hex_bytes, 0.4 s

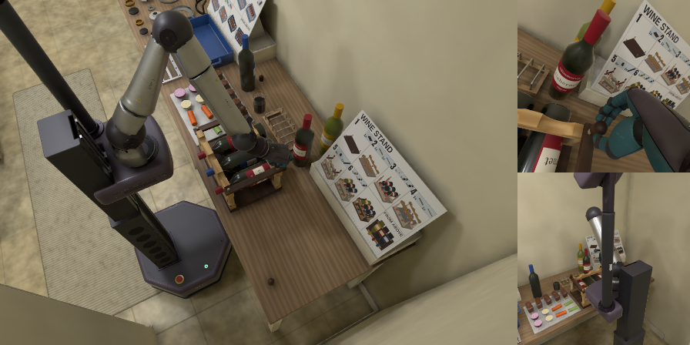R 50 1045 623, 0 100 1, 98 0 20, 17, tips 14 30 124, 23 62 125, 6 62 125, -10 43 56, -22 42 51. Base. Camera 1255, -2 87 49, 100 2 0

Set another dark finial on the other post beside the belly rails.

7FE7FD88F800800800FAD800800800800800800800800800800800800800800800800800800
